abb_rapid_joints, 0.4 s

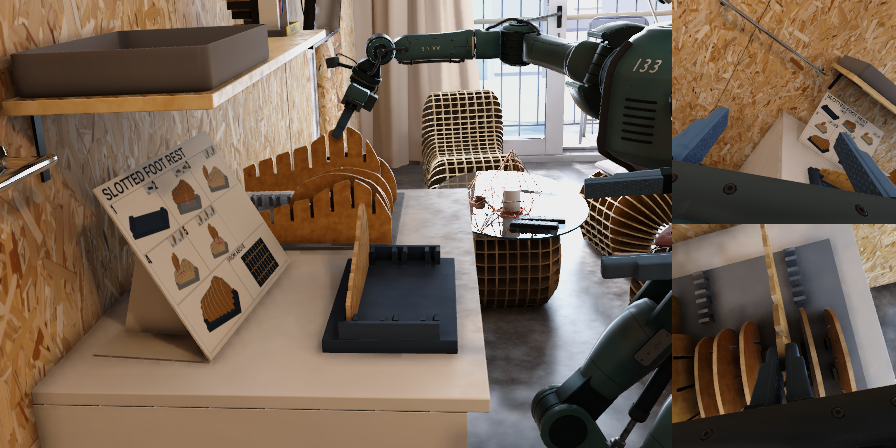R joints 113 74 -115 72 -88 61 8, 544 -584 190, 48 -10 -87, -19 -98 0, 6. L joints -9 32 69 119 -86 74 -12, 354 508 298, 97 -23 -7, -19 -92 35, 110. Torso joints 312. Base. Camera 646 1229 546, -4 -95 -30, -100 6 -5
T_ROB_R: MoveAbsJ [113.4,74.5,-114.7,71.6,-87.5,60.8,7.6], vmax, fine, tool0;
T_ROB_R: g_MoveTo 6.0;
T_ROB_L: MoveAbsJ [-9.3,32.3,69.0,119.3,-86.1,73.9,-11.7], vmax, fine, tool0;
T_ROB_L: g_MoveTo 110.0;
Set_torso [311.6];
Set_base [0.0,0.0,0.0];

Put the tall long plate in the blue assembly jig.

T_ROB_R: MoveAbsJ [118.4,77.0,-111.1,76.9,-89.1,67.3,2.4], vmax, fine, tool0;
T_ROB_R: g_MoveTo 0.0;
Set_base [-0.1,-0.1,0.0];
